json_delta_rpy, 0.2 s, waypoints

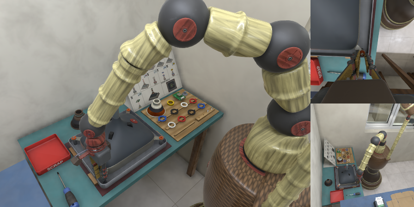R 512 339 69, 0 0 -100, -100 9 0, 15. Base. Camera 81 609 834, 45 -63 -63, -79 -61 5

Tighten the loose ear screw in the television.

{"arm": {"position": {"x": -3.9, "y": -0.9, "z": 0.1}, "rotation": {"roll": -0.2, "pitch": -0.2, "yaw": 31.3}}}
